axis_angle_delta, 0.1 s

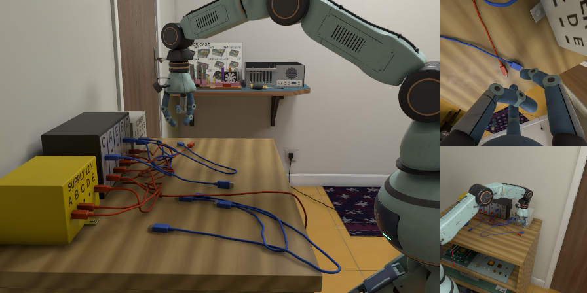R 551 -301 897, 0 -1 -100, 38 -92 1, 31, tips 0 28 102, 19 10 147, -18 10 146. Base. Camera 405 944 1160, 2 -96 -26, -100 -2 -1

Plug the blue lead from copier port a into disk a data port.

position: 0.0 -0.1 0.0; rotation: -0.05 -0.10 -0.99 1.0; gripper: 3.1; thumb: 0.0 0.0 0.0; index: 0.0 0.0 0.0; middle: 0.0 0.0 0.0
base: 0.0 0.0 0.0
